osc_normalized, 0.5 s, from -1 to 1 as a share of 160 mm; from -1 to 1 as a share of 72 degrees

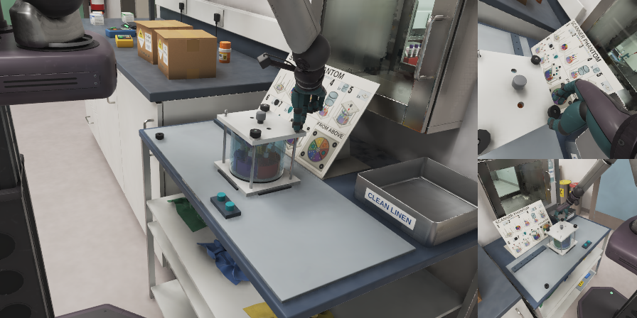R 592 -25 962, 2 5 -100, 64 77 5, 37, tips 14 21 124, 24 73 126, 6 73 125, -10 41 64, -22 40 58. Base. Camera 48 -814 1317, 39 81 -44, 91 -41 6

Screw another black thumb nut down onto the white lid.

[0.014, 0.147, -0.001, 0.002, -0.006, 0.035, 0.41, 0.007, 0.012, 0.002, 0.000, 0.000, 0.000, 0.000, 0.000, 0.000, 0.000, -0.004, 0.008, 0.000, 0.000, 0.000, 0.000, -0.001, -0.001]
